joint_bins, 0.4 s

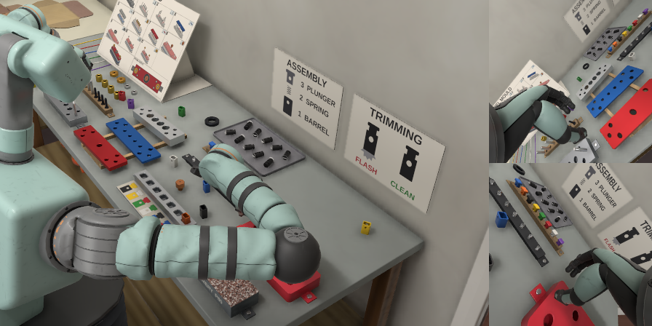R joints 78 70 -64 128 77 -95 107, 508 -176 70, 1 -2 -100, 100 2 1, 35, tips 13 16 104, 18 63 105, 4 63 105. L joints 13 80 31 117 115 -103 49, 452 415 194, 0 0 -100, -98 17 0, 38, tips 13 -14 104, 18 -64 105, 4 -65 105. Torso joints 159. Base. Camera -229 -843 934, 59 55 -60, 69 -72 3

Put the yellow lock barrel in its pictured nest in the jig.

111 149 145 72 135 205 8 112 128 128 128 128 128 128 128 128 128 128 128 128 128 128 128 128 121 128 128 128 128 128 128 128 128 128 128 128 128 128
